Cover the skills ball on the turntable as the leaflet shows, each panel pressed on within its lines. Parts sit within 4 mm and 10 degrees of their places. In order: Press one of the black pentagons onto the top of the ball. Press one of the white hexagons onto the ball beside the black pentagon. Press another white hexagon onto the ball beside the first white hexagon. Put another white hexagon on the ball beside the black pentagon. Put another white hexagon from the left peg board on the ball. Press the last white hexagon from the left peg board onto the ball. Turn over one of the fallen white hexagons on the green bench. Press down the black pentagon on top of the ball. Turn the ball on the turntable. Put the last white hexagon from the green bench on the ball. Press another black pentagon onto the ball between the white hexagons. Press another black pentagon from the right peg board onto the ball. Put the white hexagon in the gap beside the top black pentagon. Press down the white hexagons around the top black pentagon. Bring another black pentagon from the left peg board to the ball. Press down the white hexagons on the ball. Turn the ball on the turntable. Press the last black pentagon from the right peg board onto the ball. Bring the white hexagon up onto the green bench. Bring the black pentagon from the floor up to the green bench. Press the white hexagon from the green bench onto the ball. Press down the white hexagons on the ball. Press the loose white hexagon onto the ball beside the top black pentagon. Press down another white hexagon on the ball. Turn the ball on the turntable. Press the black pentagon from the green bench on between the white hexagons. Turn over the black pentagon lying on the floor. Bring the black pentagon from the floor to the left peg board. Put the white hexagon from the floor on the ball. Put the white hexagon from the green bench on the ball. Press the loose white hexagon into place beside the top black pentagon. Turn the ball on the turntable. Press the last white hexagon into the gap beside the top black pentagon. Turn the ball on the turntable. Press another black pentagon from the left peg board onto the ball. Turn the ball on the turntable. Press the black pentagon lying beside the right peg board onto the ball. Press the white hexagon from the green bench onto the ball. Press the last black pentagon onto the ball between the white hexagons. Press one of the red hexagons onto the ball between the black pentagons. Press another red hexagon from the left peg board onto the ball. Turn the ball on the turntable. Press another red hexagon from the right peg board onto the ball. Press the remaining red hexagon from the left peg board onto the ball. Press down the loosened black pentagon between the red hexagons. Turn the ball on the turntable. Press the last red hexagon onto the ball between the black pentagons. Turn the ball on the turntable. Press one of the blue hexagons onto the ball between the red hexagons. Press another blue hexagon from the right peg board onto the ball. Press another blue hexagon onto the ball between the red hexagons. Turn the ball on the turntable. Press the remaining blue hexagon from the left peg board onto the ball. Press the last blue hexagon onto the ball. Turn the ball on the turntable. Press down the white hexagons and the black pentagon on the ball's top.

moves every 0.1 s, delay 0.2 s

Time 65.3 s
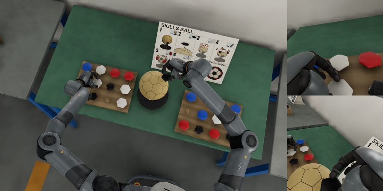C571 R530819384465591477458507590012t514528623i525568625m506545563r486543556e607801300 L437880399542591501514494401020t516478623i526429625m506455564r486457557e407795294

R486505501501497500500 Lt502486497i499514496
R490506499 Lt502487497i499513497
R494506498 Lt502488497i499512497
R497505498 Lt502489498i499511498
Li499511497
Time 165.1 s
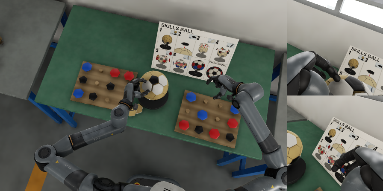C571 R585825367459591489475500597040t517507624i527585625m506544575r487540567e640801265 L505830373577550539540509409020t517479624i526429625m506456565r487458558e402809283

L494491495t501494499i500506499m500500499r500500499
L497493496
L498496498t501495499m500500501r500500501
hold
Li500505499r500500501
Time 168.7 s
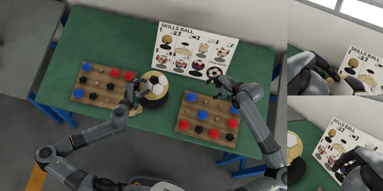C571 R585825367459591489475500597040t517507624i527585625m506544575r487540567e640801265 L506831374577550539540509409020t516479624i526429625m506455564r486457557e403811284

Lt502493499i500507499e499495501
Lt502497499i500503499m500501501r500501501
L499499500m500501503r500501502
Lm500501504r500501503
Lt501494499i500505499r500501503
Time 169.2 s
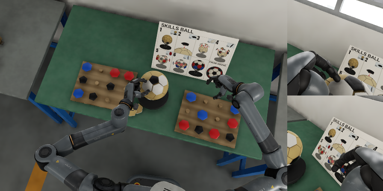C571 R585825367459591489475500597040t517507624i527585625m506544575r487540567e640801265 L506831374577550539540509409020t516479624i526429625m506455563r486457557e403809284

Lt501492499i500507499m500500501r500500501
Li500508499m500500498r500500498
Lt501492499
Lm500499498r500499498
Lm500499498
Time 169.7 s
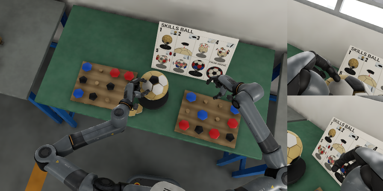C571 R585825367459591489475500597040t517507624i527585625m506544575r487540567e640801265 L505830374577550539540509409020t517479623i526429625m506456567r487458559e403809284

Lt501494499i500506498m500500499
L499498498i500505499m500500501
L498496497t501495499r500501501
L497494496t501494499m500500502
L496492496i500506499
L495493496
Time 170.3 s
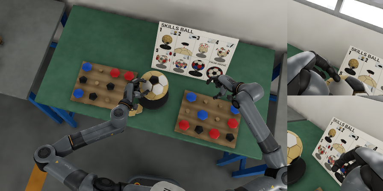C571 R585825367459591489475500597040t517507624i527585625m506544575r487540567e640801265 L505830373577550539540509409020t516479623i526429625m506455565r486457557e402808283

L497495497
L500499500
L502503502
L504506503
L504507504
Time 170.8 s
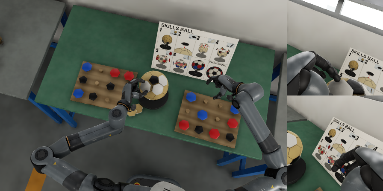C571 R585825367459591489475500597040t517507624i527585625m506544575r487540567e640801265 L503827371577550539540509409020t516479623i526429625m506455566r487458558e401806282

L504506503
L502505502
L502503501
L501502501
hold
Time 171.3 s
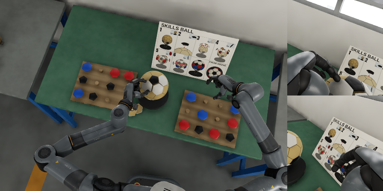C571 R585825367459591489475500597040t517507624i527585625m506544575r487540567e640801265 L505830373577550539540509409020t516479623i526429625m506455566r487458558e402809284

L500501500
hold
hold
hold
hold
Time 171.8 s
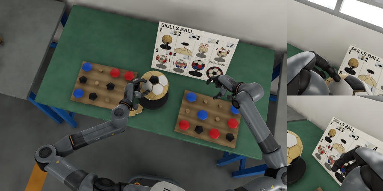C571 R585825367459591489475500597040t517507624i527585625m506544575r487540567e640801265 L505831373577550539540509409020t516479623i526429625m506455566r487458558e403810284

hold
Lt501496500i500504499m500501502r500500502
Lt501499500i500501500m500500505r500501505
Lt500501500i500498500m500501508r500501505
Lt500502500m500500506r500500506
L501501501t500502500i500498500m500500504r500501504
Li500498500
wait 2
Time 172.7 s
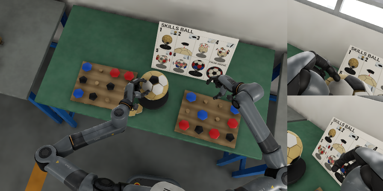C571 R585825367459591489475500597040t517507624i527585625m506544575r487540567e640801265 L505831373577550539540509409021t517480623i526428625m506456574r487459565e403810284

L501501500
hold
hold
L501501501
Li500499500
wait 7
L501502501
Li500499501
Lt500500501
hold
hold
hold
hold
L501501501
hold
L500500500t500500499
Li500498499
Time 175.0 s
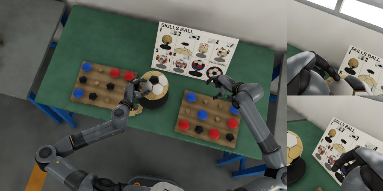C571 R585825367459591489475500597040t517507624i527585625m506544575r487540567e640801265 L505831373577550539540509409022t517480624i526427625m506456575r487460566e403811284

hold
L500499500
Li500499500
Lt500497500i500502500
Lt500491499i499509499m500500498r500499498
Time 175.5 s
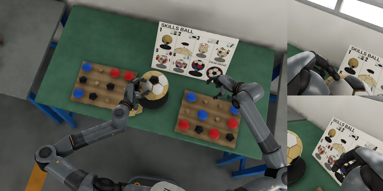C571 R586825367459591489475500597040t517507624i527585625m506544575r487540567e640801265 L506831373577550539540509409023t517480623i526426624m506456575r487460566e403810284

Lt500501500i500501500m500500501r500500501
Lt500497500i500502500m500501500r500500501
Lt501492499i500507499m500500498r500500498
Lt501493499m500500497
Lt501494499i500504499m500500497
Lt500496499i500503499m500500497r500500497
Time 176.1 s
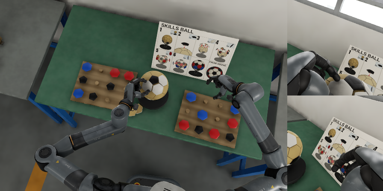C571 R585825367459591489475500597040t517507624i527585625m506544575r487540567e640801265 L506831373577550539540509409019t517478624i526428625m506457574r487460566e403810284

L500501501t500497500i500502500m500500497
Lt500498500i500501500r500499498
Lt500499500
L501501500m500500501r500500501
Li500499500m500500502r500501502
Lm500500503r500501503
hold
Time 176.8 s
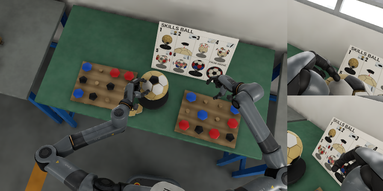C571 R585825367459591489475500597040t517507624i527585625m506544575r487540567e640801265 L506831373577550539540509409019t517478624i526428625m506456570r487459562e403810284

Lt500501500
Lm500500501r500500501
Lt500503500i500499500m500500502r500500502
Lt500504500m500500503r500500502
L500500500r500500502
Li500498500
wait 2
L500499500
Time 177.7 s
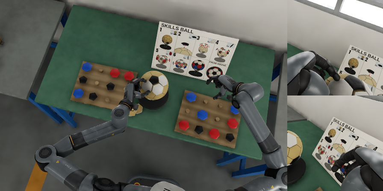C571 R585825367459591489475500597040t517507624i527585625m506544575r487540567e640801265 L506831373577550539540509409024t517482624i526426625m506456575r487460567e403810284

Li500499501
hold
Li500501500
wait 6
L500501500
hold
L501501501
hold
L500501500
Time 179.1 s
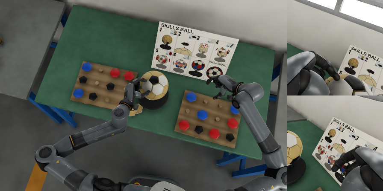C571 R585825367459591489475500597040t517507624i527585625m506544575r487540567e640801265 L506831373577550539540509409024t517482623i526426625m506456575r487460567e403810284

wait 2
L500500500
L499499500t500502500i500497500
L499499499i500496500
L500499499
Li500499500
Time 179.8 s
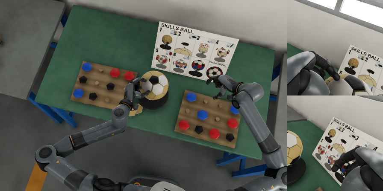C571 R585825367459591489475500597040t517507624i527585625m506544575r487540567e640801265 L505831373577550539540509409025t517482624i526425625m506456575r487460567e403810284

L500499500i500501500
hold
L499499500
L498497498
L497495497
L496492496
L494489494500501501500
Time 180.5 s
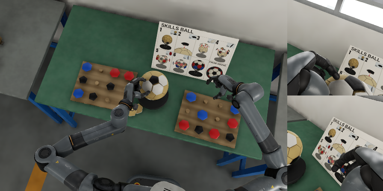C571 R585825367459591489475500597040t517507624i527585625m506544575r487540567e640801265 L505830373577550539540509409027t517484623i526423625m506456575r487460567e402810283

L489486491500503504500
L486483489501507506500t500503500i500497500
L485484488502511510500t500507500i501493500
L485490488502515514500t500507500
L486497489502517517500
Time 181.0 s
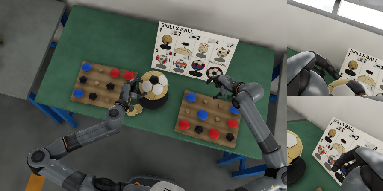C571 R585825367459591489475500597040t517507624i527585625m506544575r487540567e640801265 L500824369576554535535512407028t517484624i526423625m506456575r487460567e398799278

L486504490502518518500
L488510492503518517500
L490515493503517515500
L492519494502515514500
L494521495502514514500
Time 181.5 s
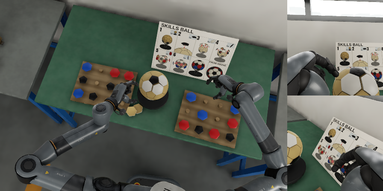C571 R585825367459591489475500597040t517507624i527585625m506544575r487540567e640801265 L492824363565574516499522402038t517491624i527417625m506456575r487460567e396779270

L496525496502515515500
L497529496503515515500
L497533496503516516500
L497538497503517518500
L498542498503519519500
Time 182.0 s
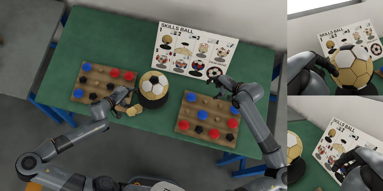C571 R585825367459591489475500597040t517507624i527585625m506544575r487540567e640801265 L489838359546589504465522409038t517491624i527417625m506456575r487460567e397778273

L499544498503519518500e509510523
L501540498503517517500e509511522
L501535499503515515500
L501531499502512512500
L500526499501509509500
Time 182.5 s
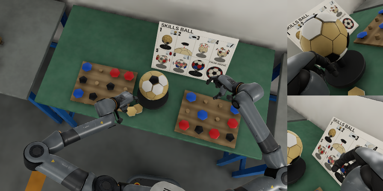C571 R585825367459591489475500597040t517507624i527585625m506544575r487540567e640801265 L487860358514599499432509427038t517491624i527417625m506456575r487460567e401784284

L500519499501505505500
L500513500501502502500
hold
L500502500
hold
